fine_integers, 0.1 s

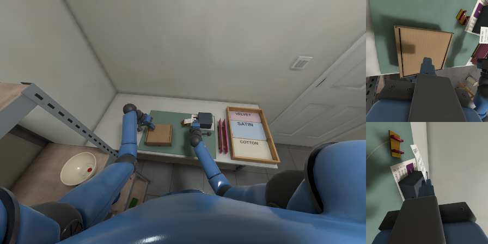R 616 -171 144, 90 -20 -38, 40 2 92, 0. L 600 147 151, -1 -42 -91, -19 -89 42, 0. Base. Head -7 55. Camera 102 -9 896, 57 -7 -82, -12 -99 0
61601,-17078,14437,15306,13735,8038,18,59961,14728,15095,26928,-2627,458,0,0,0,0,-1207,9594

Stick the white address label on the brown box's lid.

60609,-11895,14351,14829,13714,8074,35,59964,14736,15088,26924,-2625,461,299,2,13,4,-1196,9595
